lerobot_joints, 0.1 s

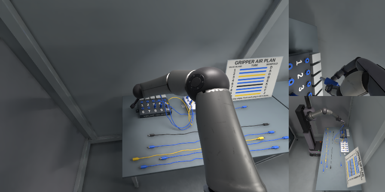R joints 120 7 32 85 67 43 -115, 634 -77 166, 20 -49 -85, 94 33 3, 3, tips 14 27 104, 14 48 105, 6 38 53, -8 36 48. Torso joints 823. Base. Camera 132 -10 677, 69 -7 -72, -11 -99 0
{"j1.pos": 120.1, "j2.pos": 6.9, "j3.pos": 31.9, "j4.pos": 84.9, "j5.pos": 67.3, "j6.pos": 42.6, "j7.pos": -114.9, "grip.pos": 4, "thumb_x.pos": 13.8, "thumb_y.pos": 27.0, "thumb_z.pos": 104.0, "index_x.pos": 13.6, "index_y.pos": 48.4, "index_z.pos": 105.3, "middle_x.pos": 5.6, "middle_y.pos": 37.6, "middle_z.pos": 53.1, "ring_x.pos": -8.2, "ring_y.pos": 36.4, "ring_z.pos": 47.5, "t1.pos": 823.2, "forward.pos": 0.0, "left.pos": 0.0, "turn_left.pos": 0.0}

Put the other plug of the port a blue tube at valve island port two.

{"j1.pos": 111.9, "j2.pos": 0.4, "j3.pos": 28.0, "j4.pos": 71.8, "j5.pos": 65.8, "j6.pos": 43.3, "j7.pos": -121.0, "grip.pos": 0, "thumb_x.pos": 14.7, "thumb_y.pos": 38.0, "thumb_z.pos": 100.4, "index_x.pos": 15.3, "index_y.pos": 36.8, "index_z.pos": 101.3, "middle_x.pos": 5.6, "middle_y.pos": 38.1, "middle_z.pos": 52.5, "ring_x.pos": -8.2, "ring_y.pos": 36.6, "ring_z.pos": 46.6, "t1.pos": 823.2, "forward.pos": 0.0, "left.pos": -0.1, "turn_left.pos": 0.0}
